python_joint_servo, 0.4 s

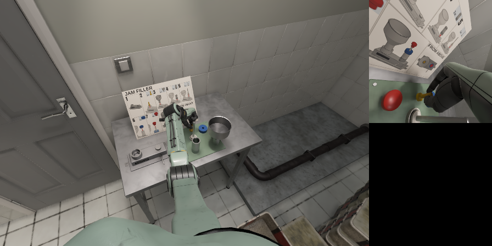R joints -53 39 57 -35 -67 22, 603 508 74, 21 -31 -93, 87 49 3, 0, tips 20 42 148, 22 68 150, 8 52 84, -13 48 75. Torso joints 694. Base. Head 45 48. Camera 87 56 853, 48 47 -74, 70 -71 0
arm.servo_j([-0.927, 0.678, 0.987, -0.603, -1.175, 0.387])
arm.gripper.move(0.000)
arm.move_thumb(0.020, 0.042, 0.148)
arm.move_index(0.022, 0.068, 0.150)
arm.move_middle(0.008, 0.052, 0.084)
arm.move_ring(-0.013, 0.048, 0.075)
torso.move(0.694)
base.move(0.000, 0.000, 0.000)
head.move(0.779, 0.837)

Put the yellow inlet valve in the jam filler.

arm.servo_j([-1.037, 0.596, 1.240, -0.609, -1.371, 0.362])
arm.move_thumb(0.021, 0.050, 0.146)
arm.move_index(0.024, 0.060, 0.147)
arm.move_middle(0.008, 0.052, 0.079)
arm.move_ring(-0.013, 0.049, 0.071)
head.move(0.777, 0.837)
